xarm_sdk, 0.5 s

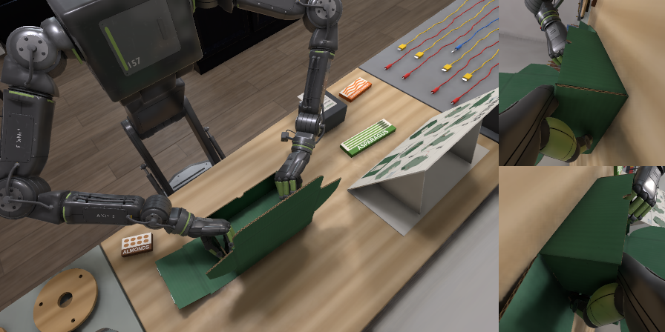R 509 -113 22, 69 -9 -72, 9 99 -4, 0, tips 16 35 124, 24 48 124, 5 49 123, -12 48 122, -27 49 109. L 503 124 31, 64 -24 -73, 5 96 -27, 6, tips 14 -34 124, 21 -54 124, 4 -57 124, -13 -60 121, -27 -64 109. Base. Camera 819 -171 807, -52 28 -81, 60 80 -10
right.set_servo_cartesian([509.4, -112.8, 22.1, -176.5, 44.0, 177.2])
right.set_gripper_position(0)
right.move_thumb(16.0, 35.3, 123.7)
right.move_index(24.0, 47.8, 124.5)
right.move_middle(4.8, 49.1, 123.3)
right.move_ring(-12.3, 48.3, 121.7)
right.move_little(-27.3, 49.2, 108.9)
left.set_servo_cartesian([503.2, 124.4, 31.2, -159.8, 38.8, -169.9])
left.set_gripper_position(55)
left.move_thumb(13.5, -34.5, 123.7)
left.move_index(20.6, -53.9, 123.7)
left.move_middle(3.9, -57.4, 124.1)
left.move_ring(-12.8, -60.3, 121.0)
left.move_little(-27.3, -64.1, 109.5)
base.move(0.0, 0.0, 0.0)

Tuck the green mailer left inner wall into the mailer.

right.set_servo_cartesian([513.6, -115.5, 23.8, -176.2, 43.6, 177.2])
right.set_gripper_position(219)
right.move_thumb(14.8, 26.0, 124.0)
right.move_index(23.1, 67.2, 124.7)
right.move_middle(4.8, 63.8, 125.3)
right.move_ring(-12.5, 62.4, 121.4)
right.move_little(-28.2, 65.6, 109.4)
left.set_servo_cartesian([502.2, 124.8, 20.7, -159.4, 40.3, -170.3])
left.set_gripper_position(0)
left.move_thumb(15.3, -43.8, 120.5)
left.move_index(20.2, -52.0, 122.8)
left.move_middle(4.0, -56.2, 123.5)
left.move_ring(-12.5, -59.1, 121.2)
left.move_little(-27.4, -63.2, 109.3)
